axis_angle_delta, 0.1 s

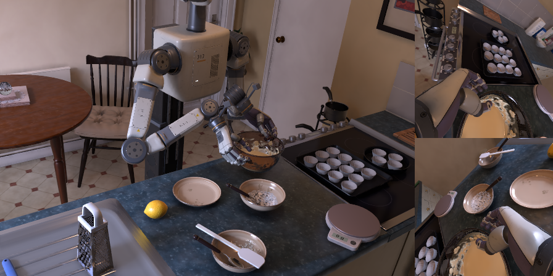R 450 -74 102, 61 63 -49, 50 -78 -38, 31, tips 15 24 124, 21 70 125, 4 71 125, -12 70 122, -28 72 109. L 408 114 102, 82 -31 -49, -13 -92 37, 31, tips 15 -24 124, 21 -70 125, 4 -71 125, -12 -70 122, -28 -72 109. Base. Camera 1329 -1230 950, -60 64 -48, 69 72 8

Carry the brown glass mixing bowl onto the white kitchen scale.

right position: -0.5 0.2 -0.9; rotation: 0.25 0.07 -0.96 0.1; gripper: 2.0; thumb: 0.1 0.4 0.0; index: 0.0 -0.3 0.0; middle: 0.0 -0.1 0.0; ring: 0.0 -0.1 0.0; little: 0.0 0.0 0.0
left position: -0.4 -0.3 -0.9; rotation: -0.47 0.87 -0.14 0.1; gripper: 2.7; thumb: 0.0 0.1 0.0; index: 0.0 -0.1 0.0; middle: -0.1 0.0 0.0; ring: 0.0 0.0 0.0; little: 0.0 0.0 0.0
base: 0.0 0.0 0.0
